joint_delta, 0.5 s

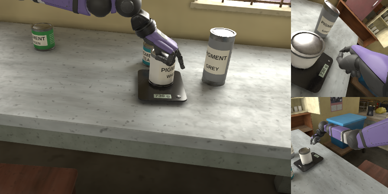R joints 9 49 43 -15 -55 1, 742 -47 131, 1 0 -100, 100 10 1, 0, tips 33 78 94, 29 111 116, 5 29 74, -8 26 69, -19 28 65. Torso joints 431. Camera 760 -889 559, -7 84 -54, 99 12 5

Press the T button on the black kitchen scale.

R500498511498492503500t500500500i500501499m500500500r500500500l501500500 T455
